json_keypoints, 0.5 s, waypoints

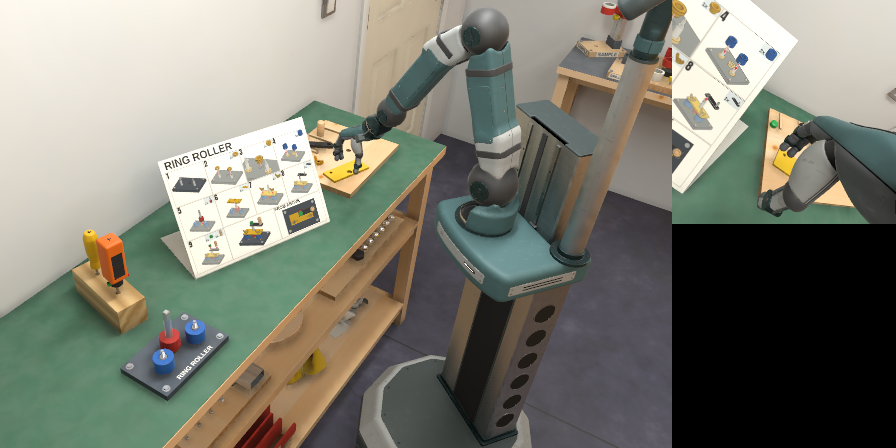R 243 -401 140, 10 2 -99, 25 -97 0, 64, tips 15 7 124, 21 86 126, 4 87 125. Base. Camera 912 993 1133, -33 -71 -62, -92 38 7
{"arm": {"points": [230.9, -403.8, 259.4, 232.4, -360.3, 139.9, 253.0, -441.8, 140.1], "thumb": [15.0, 7.1, 124.4], "index": [21.0, 85.8, 125.6], "middle": [3.8, 86.5, 125.2]}, "base": [0.0, 0.0, 0.000]}

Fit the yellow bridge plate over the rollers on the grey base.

{"arm": {"points": [193.9, -512.8, 188.5, 191.2, -471.4, 68.3, 206.4, -554.4, 69.0], "thumb": [15.2, 6.9, 124.4], "index": [21.0, 86.0, 125.6], "middle": [3.8, 86.7, 125.2]}}
